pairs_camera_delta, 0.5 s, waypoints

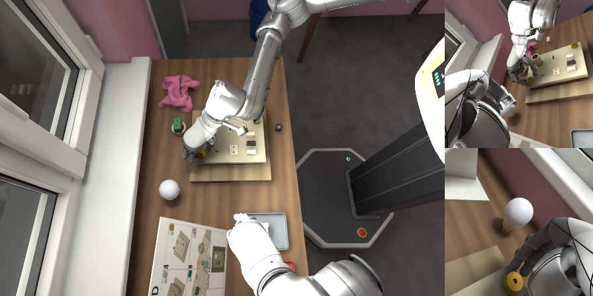R -64 16 839, 4 37 93, -84 52 -17, 34, tips 15 26 134, 25 76 135, 7 76 135, -11 44 70. L 63 196 547, 3 38 93, 51 79 -34, 73, tips 9 10 133, 16 -111 135, 7 -47 80, -11 -43 71. Base. Camera 871, -3 -37 -93

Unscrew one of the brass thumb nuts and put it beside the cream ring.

R: position x=-1 y=+2 z=+1 rotation rx=+1.8 ry=+19.8 rz=+52.5 grip=-3 thumb thumb_x=+0 thumb_y=+3 thumb_z=+0 index index_x=+0 index_y=-2 index_z=+0 middle middle_x=+0 middle_y=-4 middle_z=+0 ring ring_x=+0 ring_y=+0 ring_z=+0 | L: position x=+0 y=+0 z=+0 grip=-1 thumb thumb_x=+0 thumb_y=-1 thumb_z=+0 index index_x=+0 index_y=-2 index_z=+0 middle middle_x=+0 middle_y=+0 middle_z=+0 ring ring_x=+0 ring_y=+0 ring_z=+0 | base forward=+0 left=+0 turn_left=+0.0
